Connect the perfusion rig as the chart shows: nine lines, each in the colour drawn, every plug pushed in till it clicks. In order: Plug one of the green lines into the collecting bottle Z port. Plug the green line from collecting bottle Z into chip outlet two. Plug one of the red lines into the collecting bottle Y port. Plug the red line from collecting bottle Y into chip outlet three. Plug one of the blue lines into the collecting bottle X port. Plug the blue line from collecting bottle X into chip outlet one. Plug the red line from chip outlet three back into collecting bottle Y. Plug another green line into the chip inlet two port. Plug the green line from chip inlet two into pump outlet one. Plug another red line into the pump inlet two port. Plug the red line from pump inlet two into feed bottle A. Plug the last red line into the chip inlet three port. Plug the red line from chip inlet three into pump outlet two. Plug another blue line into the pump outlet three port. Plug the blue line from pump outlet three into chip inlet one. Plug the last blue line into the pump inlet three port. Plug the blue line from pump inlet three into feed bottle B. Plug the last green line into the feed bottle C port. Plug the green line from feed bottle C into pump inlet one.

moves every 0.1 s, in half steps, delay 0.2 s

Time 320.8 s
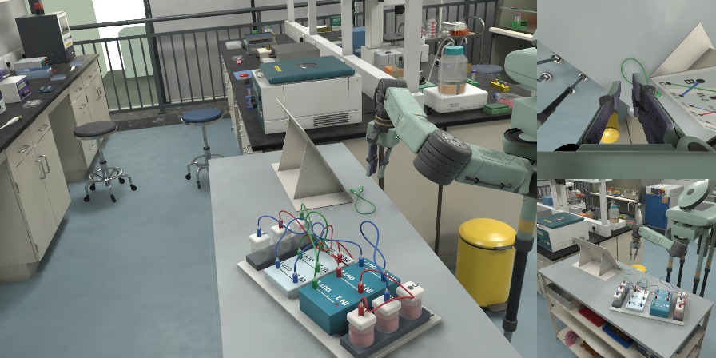C524 R567653592488599504419487558018e578605503

R489532623501468489500e470506622
R489540614499470490500e476516617
R489548596499474493500
R492556565500482494500
R494562534
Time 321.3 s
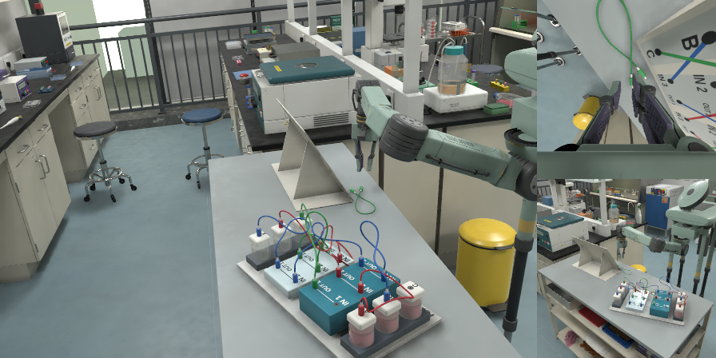C524 R564663624498600500406498533018e570607536

R495550512503496500500
R496526501
R499508498
hold
hold
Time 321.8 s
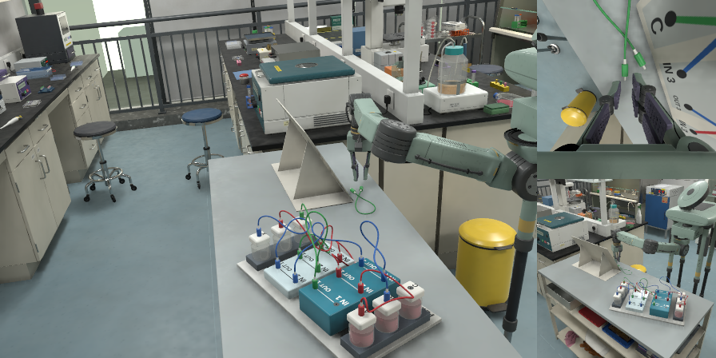C524 R564674630500600500404500527018e568612540

hold
R500500500
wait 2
R500510497
R502520496
R502530496
R502532496
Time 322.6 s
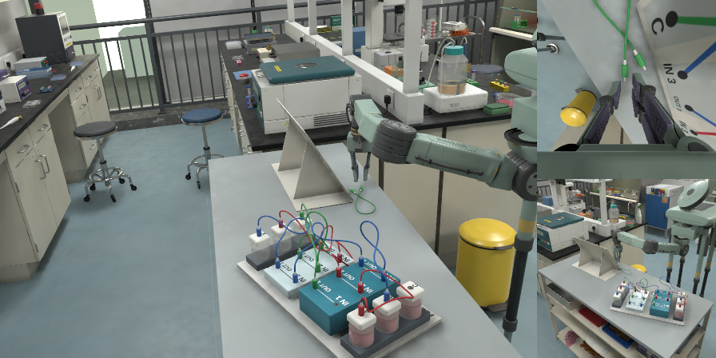C524 R564676630500600500404500527018e568613539

R503528497
R502518499
R506508498
R513502497
R522500495
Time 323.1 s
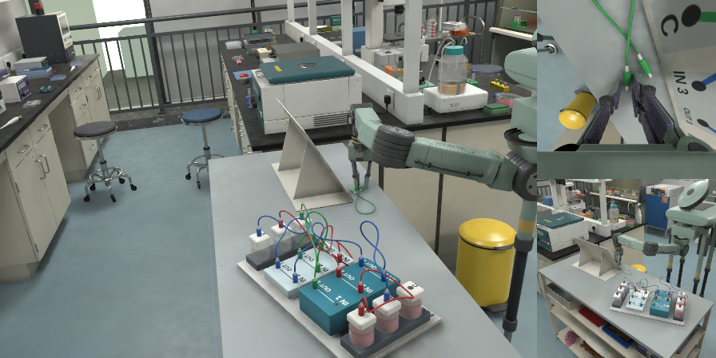C524 R564683629500600500404500527018e567615539

R528500492
R525500492
R519498494
R509488498
R500478497499504498500
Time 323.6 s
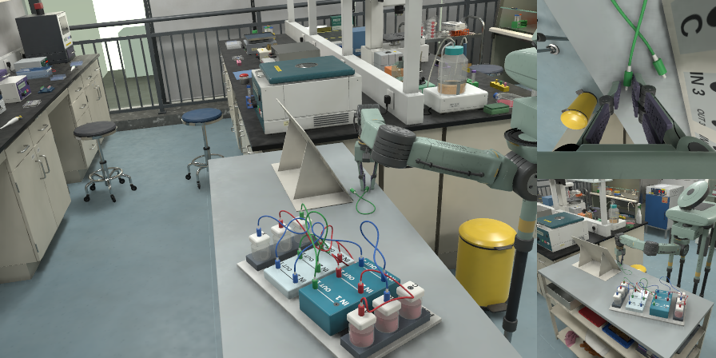C524 R570683627499600500404499527018e568614537

R491470487499522498500
R485468473500538500500
R483476470500542500500e498508470
R485486476500536500500
R491496489500520500500
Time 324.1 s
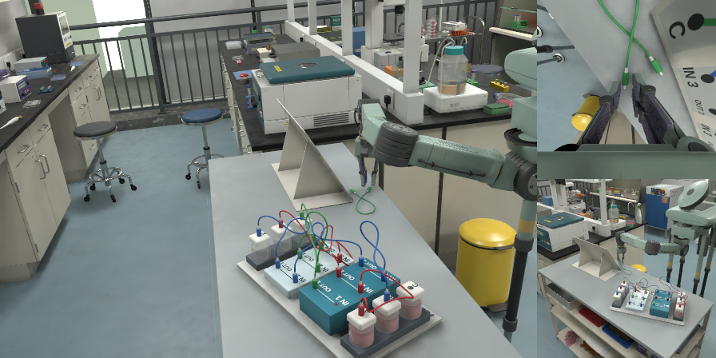C524 R568675623500600500412500548018e568613532

R496500495
hold
hold
hold
R502508499500490500506
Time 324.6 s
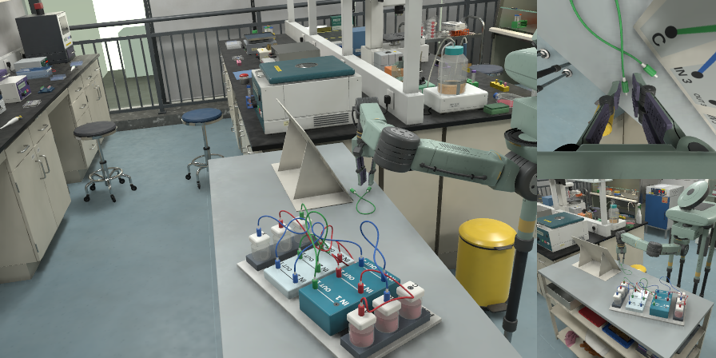C524 R567675621500600500417500555018e568614531

R503518495500482500500
R502528493500482500500
R502532496500486500500
R502528499
R502518499
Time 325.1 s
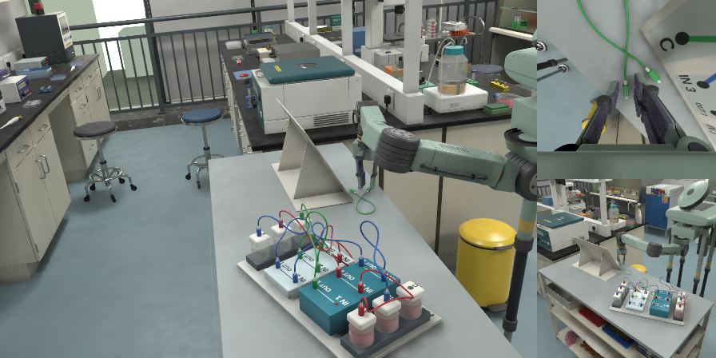C524 R567680620500600500411500545024e568615530

R502508499
hold
hold
R500500500500498500485
hold
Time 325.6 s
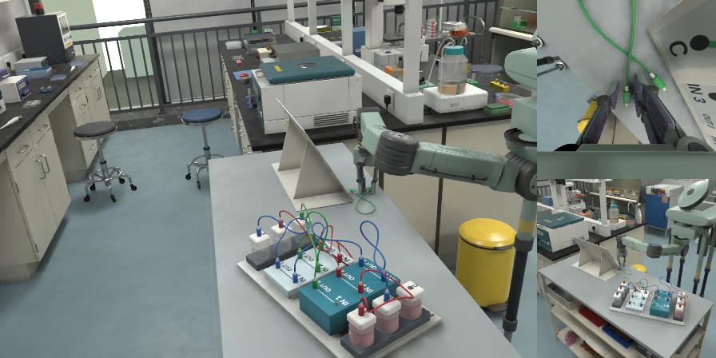C524 R567683620500600500410500544024e567616530

hold
hold
hold
hold
hold
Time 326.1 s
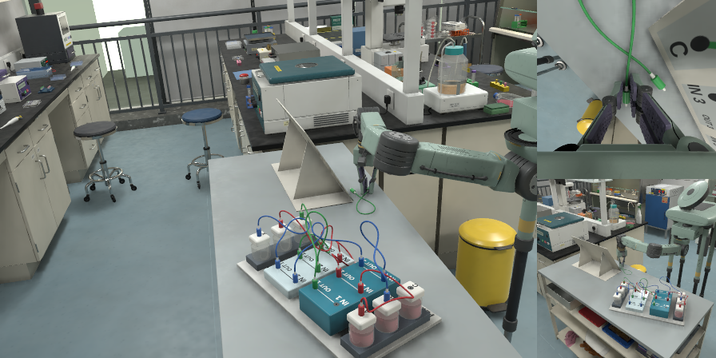C524 R567683620500600500410500543011e567616530

hold
R502492499500506500500
R505478493500512500500
R513448481500528500500
R518422466500544500500
R517420443500554500500
R516436420499560498500e516494426
